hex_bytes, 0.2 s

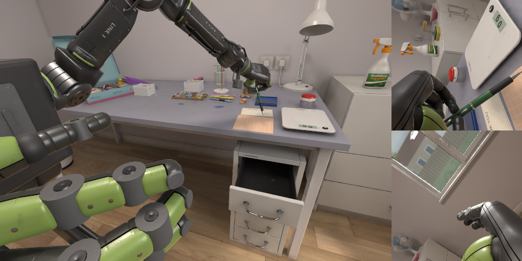R -57 66 112, 77 -6 64, 64 -2 -77, 96, tips 15 -12 123, 21 106 124, 4 106 125, -13 107 122, -28 104 102. L 238 209 738, 16 78 61, -99 11 13, 0, tips 19 -36 106, 19 -55 107, 6 -45 63, -10 -44 55, -22 -42 51. Camera 1075, -2 45 89, 100 5 0

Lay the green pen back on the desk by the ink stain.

7FE8077FF8008008000008008008008008008008008008008008008008008008006AB93C9617E393D827FEB800800800800800800800800800800800800800800800
